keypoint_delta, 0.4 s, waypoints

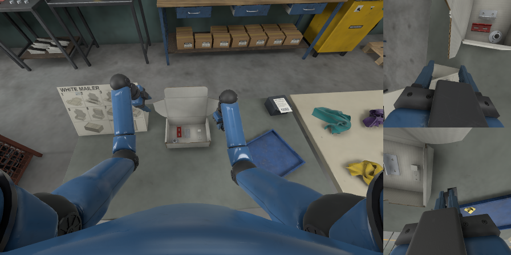R 160 726 464, 0 100 0, 92 0 40, 11. L -237 644 552, 25 92 30, 4 29 -95, 63. Base. Head 0 58. Camera 841, 0 85 53, 100 0 0

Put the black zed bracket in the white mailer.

R339508530507500512489500489 L500500500 B500500500
